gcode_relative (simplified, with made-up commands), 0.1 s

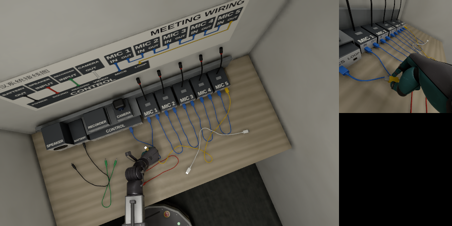R 648 -277 65, 30 11 -95, 9 -99 -8, 0, tips 10 33 121, 18 58 121, 7 32 76, -8 29 71, -16 29 62. Base. Camera 560 -367 1404, 17 -7 -98, -42 -91 0

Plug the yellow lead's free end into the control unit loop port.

G91 G1 X-7.8 Y-0.1 Z0.1 A0.0 B0.0 C4.2 S0.0
